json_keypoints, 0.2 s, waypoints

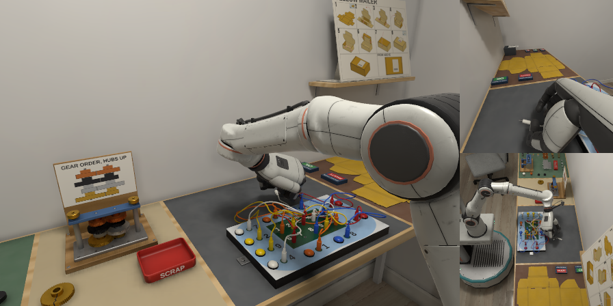R 720 -193 35, 50 -27 -83, -48 -88 -1, 8, tips 24 45 154, 25 88 157, 9 62 105, -14 57 94, -30 55 84. Base. Camera 90 313 419, 84 -44 -31, -48 -88 -3
{"arm": {"points": [660.2, -160.9, 133.7, 726.6, -180.3, 34.7, 713.1, -205.1, 34.5], "thumb": [24.2, 45.4, 154.4], "index": [25.3, 88.2, 156.6], "middle": [9.2, 61.6, 105.1], "ring": [-14.0, 57.4, 94.0], "little": [-30.2, 55.3, 84.3]}, "base": [0.0, 0.0, 0.000]}

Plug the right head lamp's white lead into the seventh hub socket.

{"arm": {"points": [669.0, -166.2, 129.7, 735.4, -185.3, 30.6, 722.3, -209.8, 30.5], "thumb": [24.2, 45.7, 154.3], "index": [25.2, 88.0, 156.5], "middle": [9.1, 61.8, 104.4], "ring": [-14.0, 57.5, 94.0], "little": [-29.9, 55.3, 84.3]}, "base": [-0.1, 0.1, 0.000]}
